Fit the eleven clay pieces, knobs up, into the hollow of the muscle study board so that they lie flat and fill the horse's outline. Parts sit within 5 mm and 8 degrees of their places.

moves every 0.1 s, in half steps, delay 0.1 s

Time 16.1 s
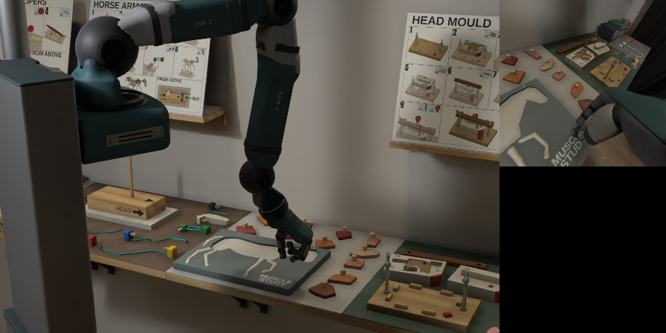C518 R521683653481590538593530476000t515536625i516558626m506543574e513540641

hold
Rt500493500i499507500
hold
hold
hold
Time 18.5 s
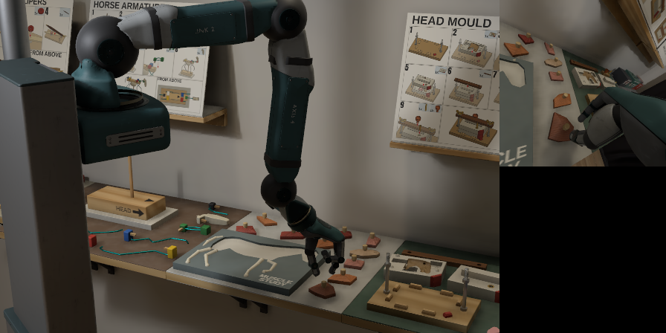C518 R541687642499600500597501525010t515529625i515565626m506543574e517546631

R501510498
hold
R500504500
hold
hold
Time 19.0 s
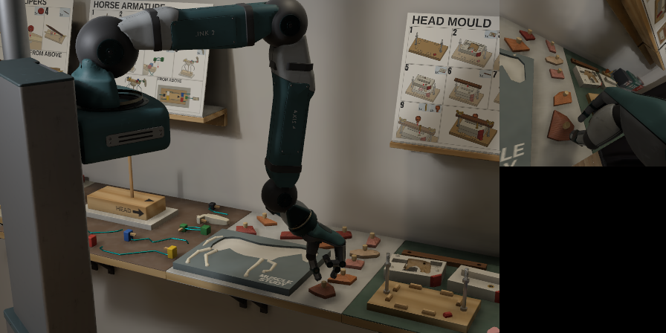C518 R541689642500600500597500525010t515529625i515565626m506543574e517548631

hold
R503504503500498500500
R505510506
R501522511500496500500
R498530514500496500500t500506500i500495500
R496528513500496500500
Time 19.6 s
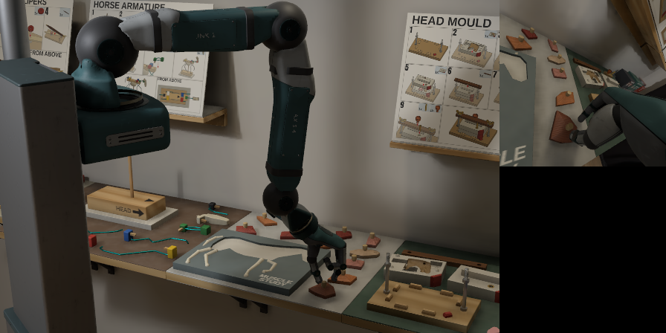C518 R542693644500600500596500527009t515530625i515564626m506543574e517552633

R498516508t500506500i500494500
R499506504t500504499i500496499
R499502502t500505499i501495499m500500497
hold
Rm500500497
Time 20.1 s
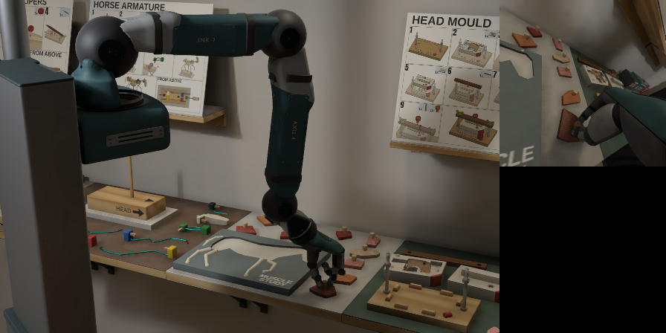C518 R541695645500600500596500528001t515536624i516559626m507543572e517554634

Rm500500497
hold
R500500500t500502499i500497499
R500496500i500498499
R500486500m500500501
R498466501502502501500t501503499i501497499
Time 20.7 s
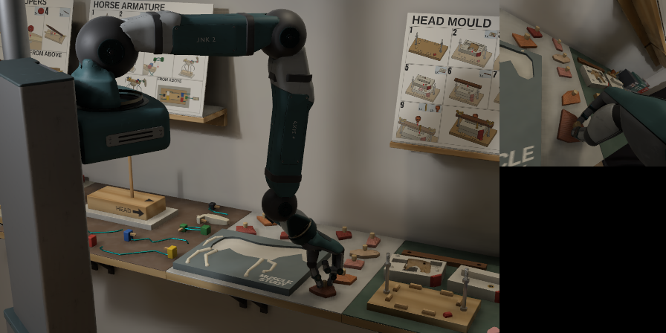C518 R541694645500600500596500528001t515535624i516559625m507544569e517553634

R493450504505508504500t501504499
R476448509513520512500m500500499
R459456517523534520500i500496499
R444472525529548528500
R434488530532556533500m500500499
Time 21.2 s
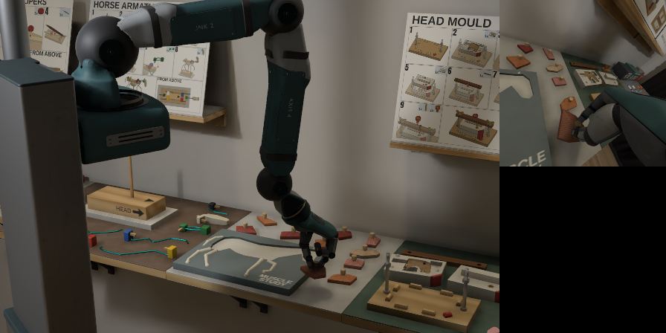C518 R533683649489598516599510506001t515536624i516559625m507544569e515541636

R427500532531560535500
R425504533529562534500
R424504535525560533500
R424502535521560534500
R422502537517558532500
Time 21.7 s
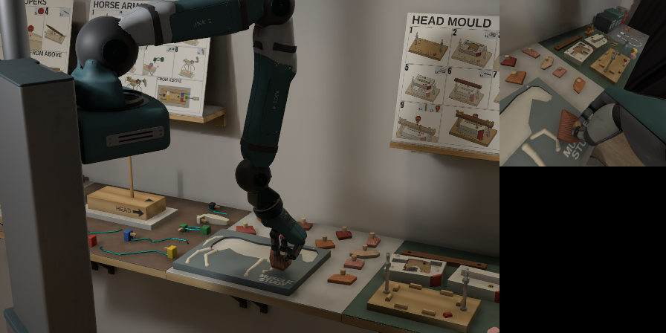C518 R514683658479585549582542462001t515536624i516559625m507544569e510540646

R422502537513558531500
R422502537509556532500
R424502537506552529500
R431504535501544523500
R443510531499536518500
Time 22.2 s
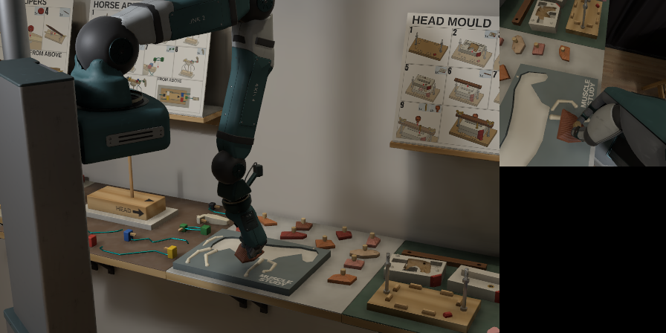C518 R495683668486576564544563436001t515536624i516559625m507544569e500540663

R463518520498524512500
R480526511498512506500
R494522505
R499514502
R500508506500498500500
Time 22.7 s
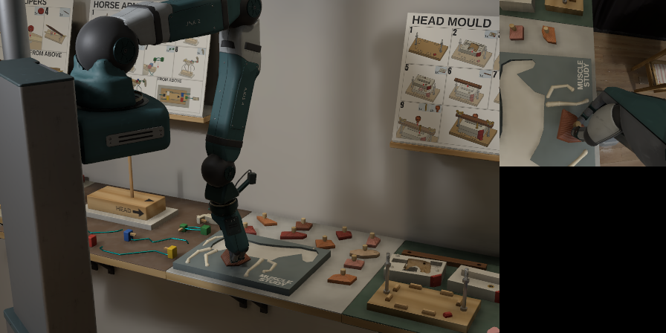C518 R490688671489575565532564431001t515536624i516559625m507544569e496544668

R496506511500496500500
R497506516500496500500
R499506518500496500500
R499508516500496500500
R499510516500496500500t500504499i500499500
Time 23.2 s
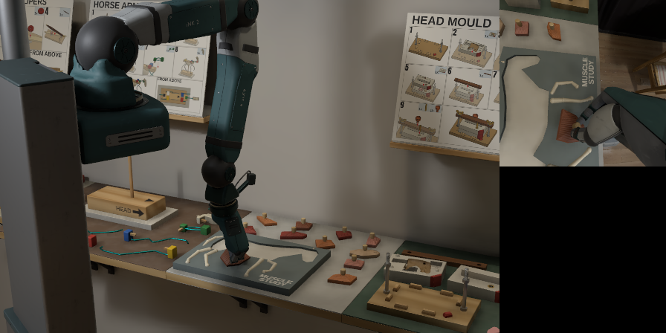C518 R489690674486575564535564432002t515532625i516556625m507544568e494545670

R498510514t500503499i500501500
R499508510500498500500t500502499i499503500
R500506508t501501499i499506501
R500502506t502499499i499509501
R499494504t502500499i499511502m500500502
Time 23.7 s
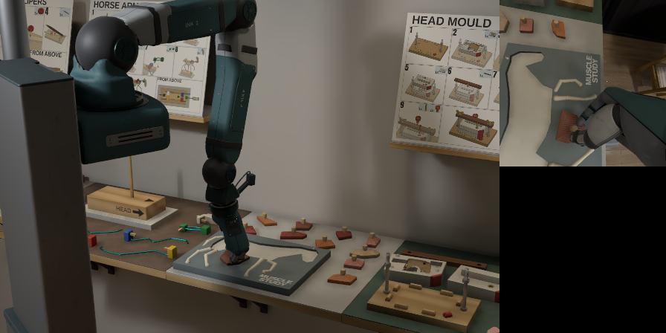C518 R489690676485575564536564432008t514528625i516557624m507544568e493546671

R499484502t502501499i499510501m500499503
R500470500500496500500t500501500i499506501m500499504
R500462500501490498500i500501500m500500502
R502472499503474490500i500499500m500500502
R504486499503452484500
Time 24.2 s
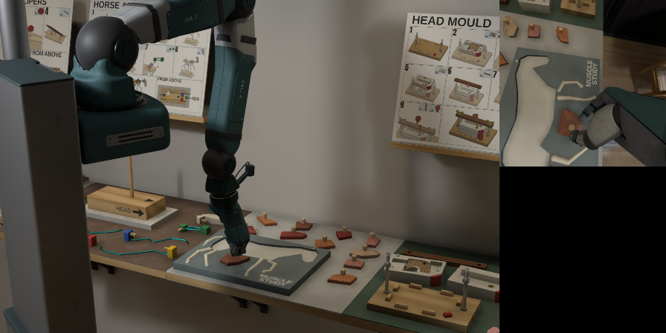C518 R489684676482575563543564436011t515529624i515566625m507543572e493540670

R506496500503432476500m499501502
R508498500501418469500
R506498500498412464500
R505496504495408461500
R501496504492408458500
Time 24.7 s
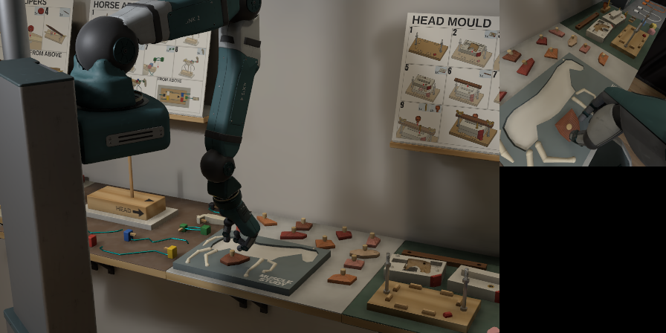C518 R490683675465584542589544485011t515529625i515565625m506544574e496542668

R499496504489408455500
R497498503486408452500
R495498503484408449500
R493498504484416451500
R493498504484430455500
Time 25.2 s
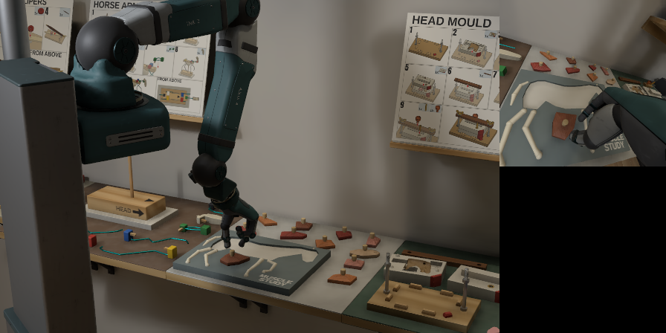C518 R491683674486599507583508556011t515529625i515565625m506544574e494545670

R495500503490454470500
R496504501495476484500
R498506499497490495500
R498506499
R500506500500500500500
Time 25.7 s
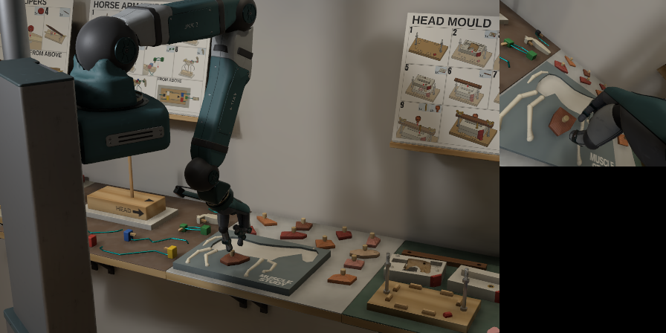C518 R490684674500600500568500573011t515529625i515565625m506544574e493547671

R500504500
R500502500
hold
hold
R498504512500498500500
R497512522500494500500
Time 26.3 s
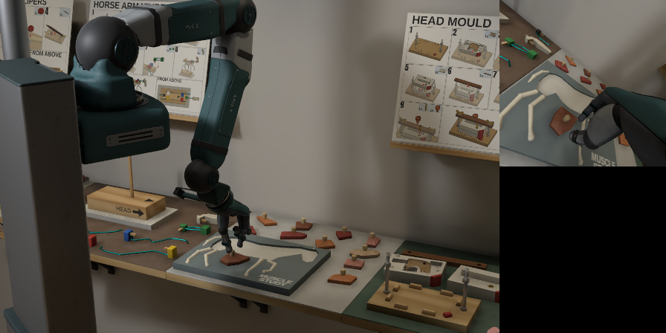C518 R490685675500600500568500573011t515529625i515565625m506544574e493548672

R495522530500492500500
R495530530500492500500t500505500i500496500
R496526520
R498516508t500505500i500496500
Rt500504500i500496500
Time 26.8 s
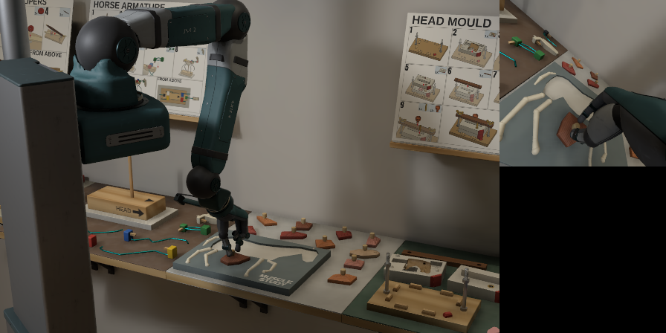C518 R489690681500600500564500577005t515533625i516562625m506544574e490553675

R500502500t500501500i500499500
Rt500504499i500496499m500500498
Rm500500497
Rt500504499m500500497
Rm500500497
R500494500m500500497
R500486500t500504499
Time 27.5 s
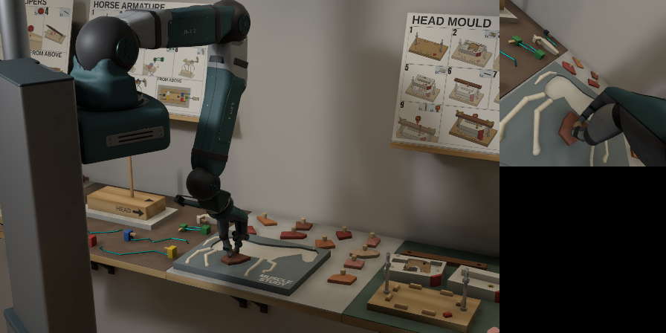C518 R489691681500600500564500577001t515536624i516559625m506544571e490553675

R499480502
R498478506500498500500
R493484523500492500500
R487494542500488500500
R480500567498482499500
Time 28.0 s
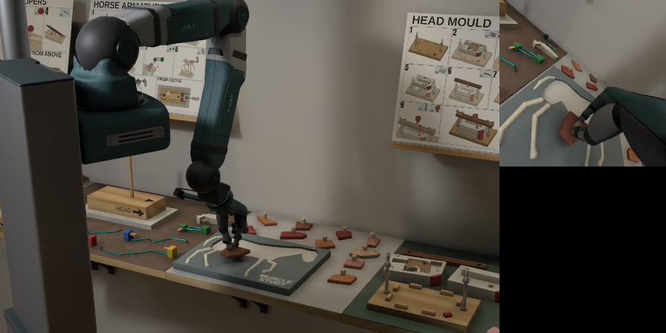C518 R488686684500600500562500579001t515536624i516559625m506544569e487548677

R474500584498478499500
R474498586501478498500
R478498573501482498500
R485500550500488500500
R492502527
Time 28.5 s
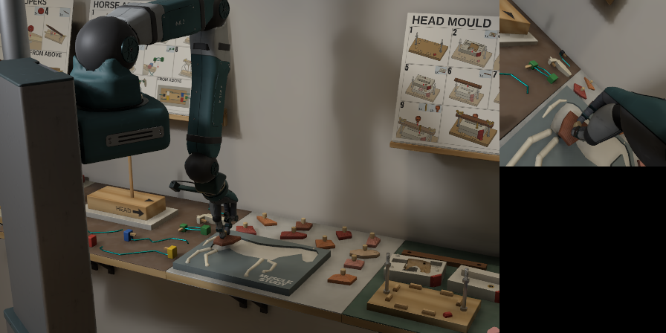C518 R483687703501600499547500588001t515536624i516559625m506544569e476546684

R495504511
R497506503
R498506499
hold
R500502500
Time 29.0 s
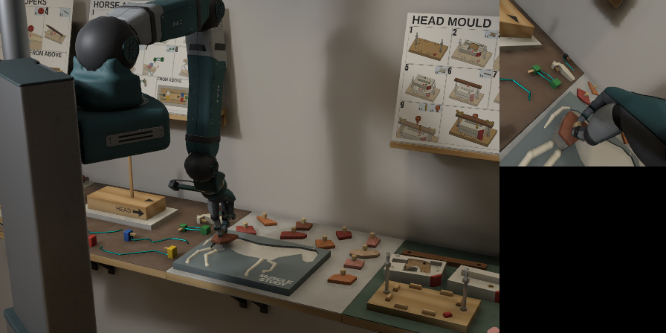C518 R482688705501600499546500589001t515536624i516559625m506544569e475547684

hold
hold
hold
R501504496
R501508496502502501500
R501512496
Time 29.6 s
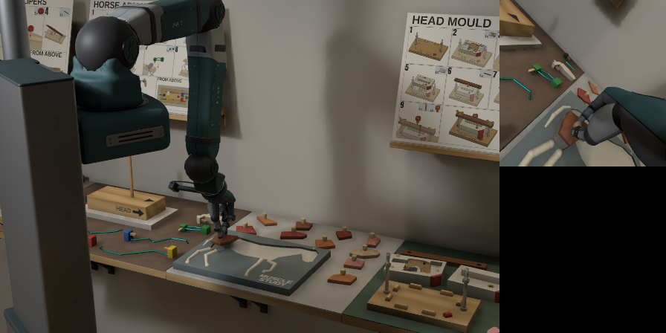C518 R482689704501600500547500588001t515536624i516559625m506544569e476548684

R502512499502502501500
R502512501
R500510500
R498506499
R498504499
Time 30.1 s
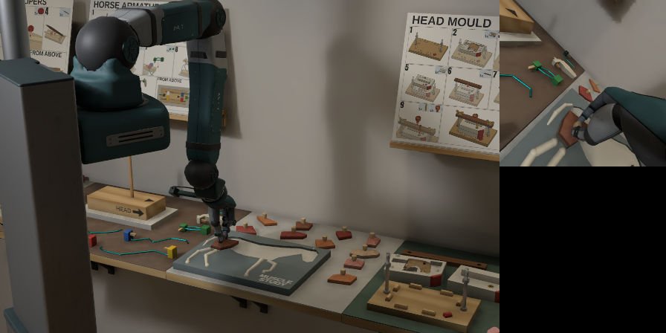C518 R482692704501600500548499588001t515536624i516559625m506544569e476551684

R497502497
R495502496
R495500494
R495500496
R497502497
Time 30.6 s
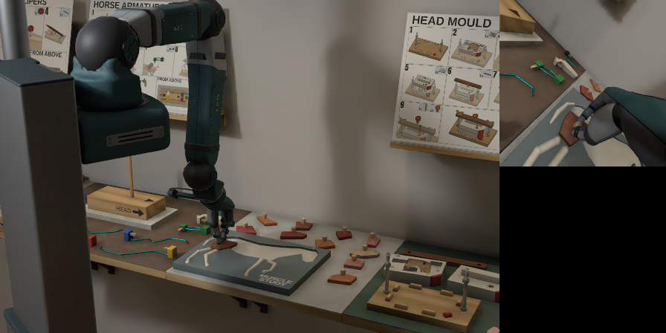C518 R481692704500600501547499588001t515536624i516559625m506544569e475552684

hold
R500502500
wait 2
Rt501502499m500500499
Rt500501500i500499500
Rt500499500i500501500m500500501
Rt500497500i500503500m500500501
Rt500495500i500505500
Rt500496500
